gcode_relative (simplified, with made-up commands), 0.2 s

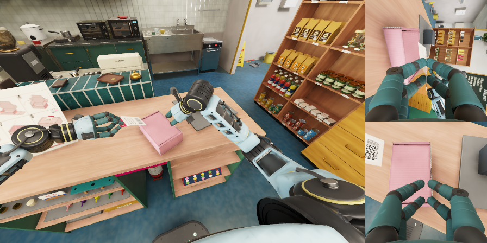R 512 -126 1013, 54 20 -82, 34 -94 0, 4, tips 18 -10 132, 19 10 131, -19 10 131, -19 -10 131. L 540 101 1037, 34 -89 -31, 11 -29 95, 0, tips 19 5 131, 19 -6 130, -19 -5 130, -19 7 130. Base. Head -20 45. Camera 130 -26 1386, 66 -24 -71, -34 -94 0

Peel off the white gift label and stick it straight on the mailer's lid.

T1 G91 G1 X-1.5 Y-0.1 Z0.3 A0.0 B-0.1 C0.4 S3.6
M100 (base) 3.1 0.1 -0.1
